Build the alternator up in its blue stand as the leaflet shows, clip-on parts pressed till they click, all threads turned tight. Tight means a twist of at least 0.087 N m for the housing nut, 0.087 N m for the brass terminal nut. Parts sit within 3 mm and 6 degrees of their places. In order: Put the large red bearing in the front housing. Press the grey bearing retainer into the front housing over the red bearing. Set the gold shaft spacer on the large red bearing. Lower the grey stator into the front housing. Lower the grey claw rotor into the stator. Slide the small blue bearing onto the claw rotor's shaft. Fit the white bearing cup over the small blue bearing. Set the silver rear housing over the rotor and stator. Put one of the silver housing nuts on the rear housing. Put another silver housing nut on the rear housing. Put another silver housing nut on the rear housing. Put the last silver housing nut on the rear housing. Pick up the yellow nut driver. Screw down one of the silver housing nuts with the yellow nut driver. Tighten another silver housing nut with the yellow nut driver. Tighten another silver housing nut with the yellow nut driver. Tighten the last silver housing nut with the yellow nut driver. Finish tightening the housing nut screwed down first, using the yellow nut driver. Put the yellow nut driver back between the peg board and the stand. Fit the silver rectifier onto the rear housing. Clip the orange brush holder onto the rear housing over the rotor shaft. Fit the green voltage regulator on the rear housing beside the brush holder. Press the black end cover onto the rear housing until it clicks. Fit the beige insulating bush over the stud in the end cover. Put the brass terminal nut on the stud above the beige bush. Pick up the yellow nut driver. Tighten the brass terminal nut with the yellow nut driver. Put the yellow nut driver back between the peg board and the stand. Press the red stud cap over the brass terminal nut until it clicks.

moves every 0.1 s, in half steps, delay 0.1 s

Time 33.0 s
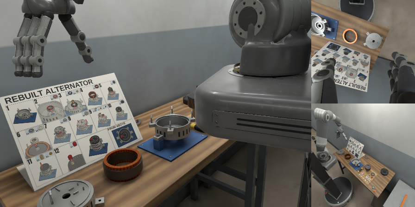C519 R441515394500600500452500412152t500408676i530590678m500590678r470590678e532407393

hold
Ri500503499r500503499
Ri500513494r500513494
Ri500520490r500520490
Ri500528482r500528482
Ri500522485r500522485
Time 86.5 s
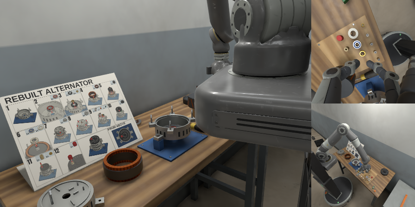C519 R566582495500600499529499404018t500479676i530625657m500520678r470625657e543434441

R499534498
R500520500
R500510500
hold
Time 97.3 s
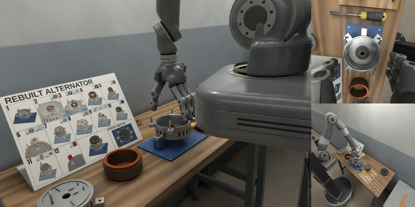C519 R509572452500600500575500434146t500414677i530583678m500583679r470584679e521416408

R445486446500474500500t500511502i500494501m500495501r500494501e493488465
R435494435498470501500t500496498i500502499m500502499r500501499e489492466
R430498432500468500500t500504500i500498500m500498500r500499500e481496466
R427500429499468498500t500494498i500503499m500503499r500503499e478498465
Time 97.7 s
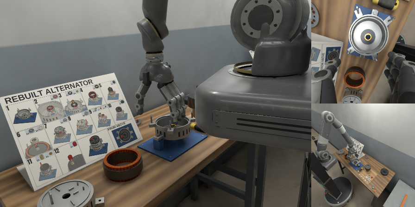C519 R494570438500600500589500454137t500420678i530580679m500580679r470580679e518413398

R427500429500468500500e479500467
R429500431498466501500t500495498i500503499
R432500434498468501500
R433504438500470500500
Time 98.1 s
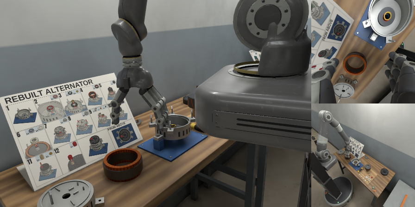C519 R480570424500600500597500475142t500416676i530582678m500582679r470582679e514414392

R445516446500474500500
R457528457499480503500
R473538475499488503500
R487544487498494501500
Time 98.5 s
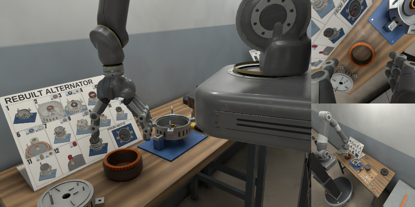C519 R468574413500600500600500493143t500415676i530582678m500582678r470582679e506416388

R494540494
R498532501
R501520502501500502500
R502508499
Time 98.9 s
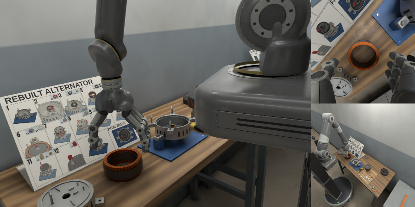C519 R467583412501600500600499494144t500415676i530582678m500582678r470582678e499422390

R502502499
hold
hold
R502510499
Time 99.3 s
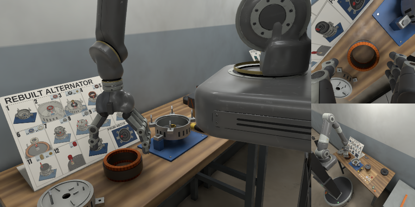C519 R467583412500600500600500494144t500415676i530582678m500582678r470582678e499423391

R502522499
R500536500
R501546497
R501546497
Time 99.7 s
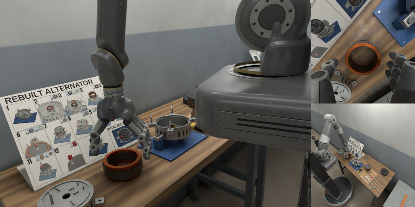C519 R468591412500600500600500494144t500415676i530582678m500582678r470582678e493428394

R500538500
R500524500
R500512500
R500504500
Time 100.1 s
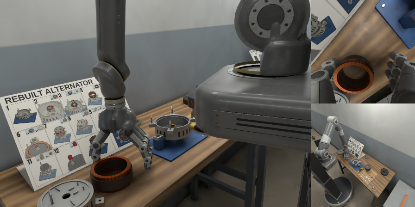C519 R467597411500600500600500494144t500415676i530582678m500582678r470582678e490432397

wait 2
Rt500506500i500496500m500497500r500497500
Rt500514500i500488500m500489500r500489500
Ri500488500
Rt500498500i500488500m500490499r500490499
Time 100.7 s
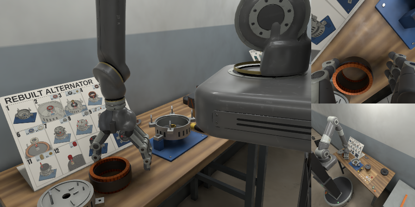C519 R467597412500600500600500494130t500422676i530575678m500575679r470575679e490433397

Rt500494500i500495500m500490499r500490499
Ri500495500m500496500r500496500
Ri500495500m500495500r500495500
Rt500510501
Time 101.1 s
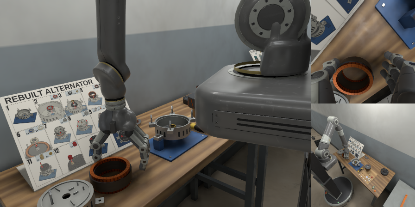C519 R468597411500600500600500494124t500418676i530567678m500566678r470566678e490433397

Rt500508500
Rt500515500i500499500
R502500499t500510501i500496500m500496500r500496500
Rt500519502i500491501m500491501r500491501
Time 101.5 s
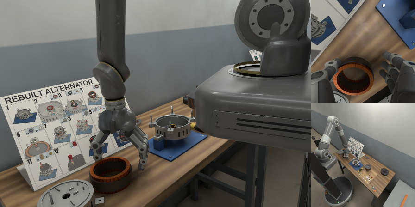C519 R467597412500600500600500494116t500424676i530563678m500563678r470563678e490433397

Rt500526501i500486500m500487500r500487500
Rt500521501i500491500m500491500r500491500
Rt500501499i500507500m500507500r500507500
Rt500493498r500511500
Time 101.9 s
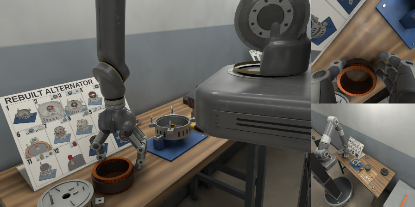C519 R467597412500600500600500494087t500442677i530552678m500552678r470552678e490433397

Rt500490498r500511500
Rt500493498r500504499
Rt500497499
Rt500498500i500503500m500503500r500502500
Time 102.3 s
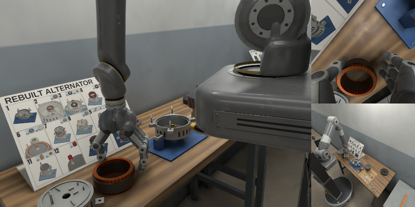C519 R468597411500600500600500494105t500434676i530562679m500562679r470563678e490433397

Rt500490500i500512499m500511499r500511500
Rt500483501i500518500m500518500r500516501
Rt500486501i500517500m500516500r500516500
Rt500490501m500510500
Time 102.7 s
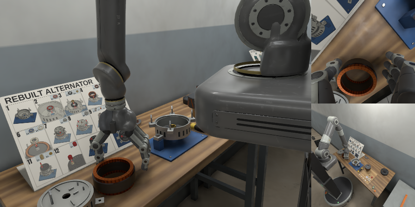C519 R468597411500600500600500494130t500423676i530576679m500576679r470576679e490433397

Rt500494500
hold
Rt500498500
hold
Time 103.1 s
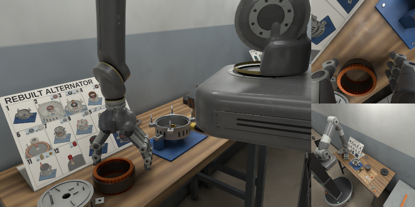C519 R467597411500600500600500494144t500415676i530583678m500582678r470582678e490433397

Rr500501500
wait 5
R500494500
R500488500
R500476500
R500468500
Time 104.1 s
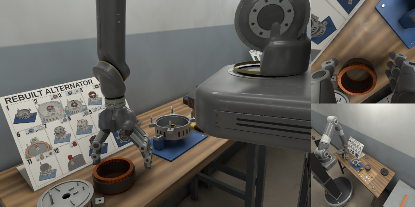C519 R468595411500600500600500494144t500415676i530583678m500582678r470583678e491430395

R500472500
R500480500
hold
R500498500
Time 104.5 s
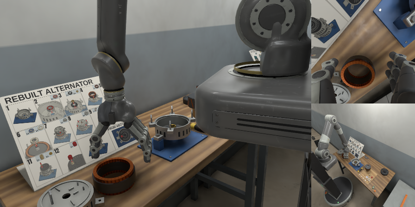C519 R467590412500600500600500494144t500415676i530583678m500582678r470583678e494427393

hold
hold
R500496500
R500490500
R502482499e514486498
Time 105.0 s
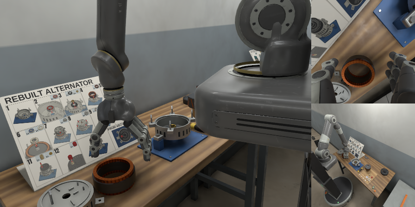C519 R467589411500600500600500494144t500415676i530583678m500582678r470583678e494427393

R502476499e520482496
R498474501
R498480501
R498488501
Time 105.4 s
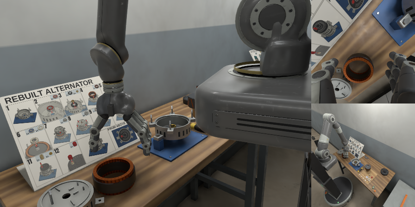C519 R467584411500600500600500494144t500415676i530583678m500582678r470583678e498423392

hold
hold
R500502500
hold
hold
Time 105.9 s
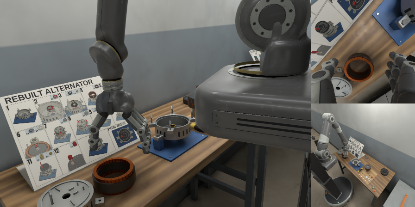C519 R467583411500600500600500494144t500415676i530583678m500582678r470583678e499422391

hold
R499498496500498500500
R497494490500496500500
R493486477500492500500
R488480464500488500500
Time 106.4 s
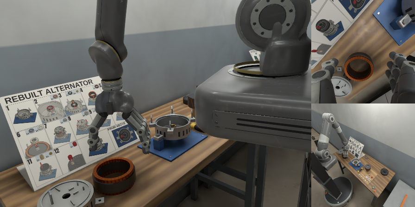C519 R467583410500600500600500496144t500415676i530583678m500582678r470583678e499422390

R486480456500486500500
R485486454500484500500
R488498462500486500500
R491510471500490500500
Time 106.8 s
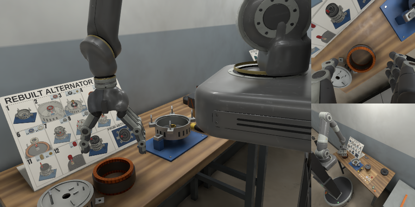C519 R464579401500600500600500507144t500415676i530583678m500582678r470583678e501419384

R495518485
R498522494500498500500
R499516498
R500508500
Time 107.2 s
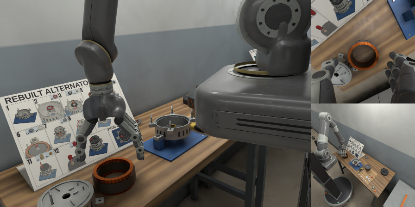C519 R463583397500600500599500512144t500415676i530583678m500582678r470583678e497422382

hold
hold
hold
R500510500
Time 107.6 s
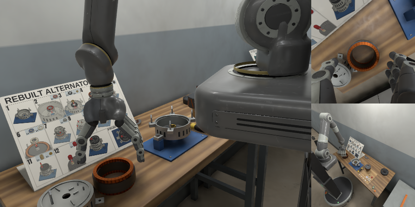C519 R463583397500600500599500512144t500415676i530583678m500582678r470583678e496422382

R500520500
R500536500
R500546500
R500546500
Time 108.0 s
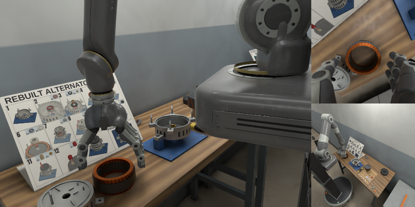C519 R463589397500600500599500512144t500415676i530583678m500582678r470583678e493426384

R500538500
R502526499
R500512500
hold
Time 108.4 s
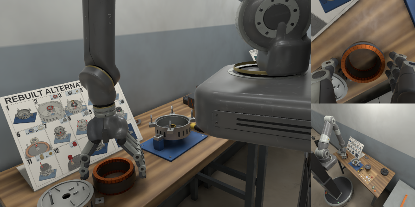C519 R463597397500600500599500512144t500415676i530583678m500582678r470583678e487432386

R500500500
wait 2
Rt500508500i500493500m500492500r500492500
Rt500512500i500489500m500489500r500488500
Ri500489500m500489500r500489500
Rt500507499i500490499m500489499r500489499
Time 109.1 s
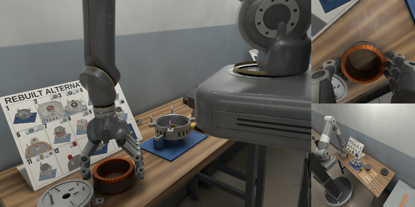C519 R463597397500600500599500512125t500425677i530573679m500573678r470572678e486432387

Rt500505500i500490500m500502500r500496500
Rt500493500i500496500r500495500
Rt500496500i500501500m500498500r500499500
Rt500507502i500496501m500491501r500494501
Rt500520502i500491501m500486501r500490501
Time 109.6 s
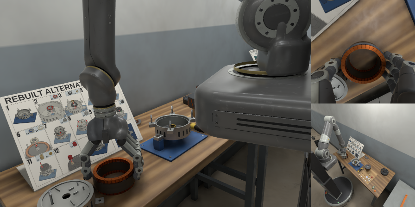C519 R463597397500600500599500512128t500422676i530567678m500573678r470566678e486432387

Rt500528502i500486501m500483502r500486501
Rt500524501i500488500
Rt500526500i500486500m500480501r500484500
hold
Ri500486500
Rm500481501r500485500
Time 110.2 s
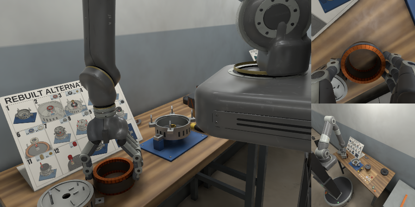C519 R463597397500600500599500511119t500428677i530563679m500570678r470563678e486432387

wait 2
R498496501
R498490501
R500478500
R502462499
R502444499
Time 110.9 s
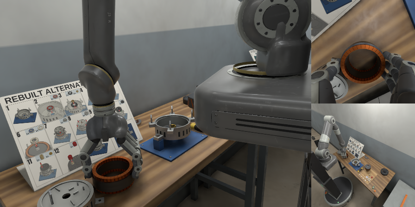C519 R463595397500600500599500512120t500427677i530563679m500570678r470563678e487431386

R502426499e551454488
R501420502e559452487
R504422507500502500500e558458483
R516432516500508500500e555464488
